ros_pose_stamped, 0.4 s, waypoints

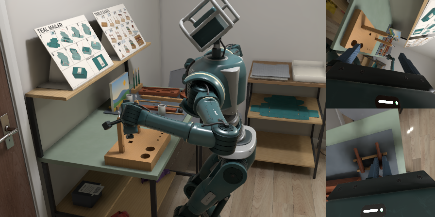R 286 -658 32, 0 -29 -96, -100 1 0, 11. L 309 357 273, 44 -75 -49, 24 -43 87, 110. Base. Camera -198 1459 835, 28 -87 -39, -95 -30 -3
right_pose: {position: {x: 0.2858, y: -0.6583, z: 0.0323}, orientation: {x: 0.695, y: -0.704, z: 0.103, w: 0.103}}
right_gripper: {position: 0.0107}
left_pose: {position: {x: 0.3092, y: 0.3568, z: 0.2727}, orientation: {x: 0.835, y: 0.223, z: 0.136, w: 0.484}}
left_gripper: {position: 0.1100}
base: {forward: 0.0000, left: 0.0000, turn_left: 0.000}

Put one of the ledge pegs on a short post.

right_pose: {position: {x: 0.2849, y: -0.6581, z: 0.0564}, orientation: {x: 0.697, y: -0.701, z: 0.107, w: 0.105}}
right_gripper: {position: 0.0000}
left_pose: {position: {x: 0.3092, y: 0.3568, z: 0.2727}, orientation: {x: 0.835, y: 0.222, z: 0.137, w: 0.484}}
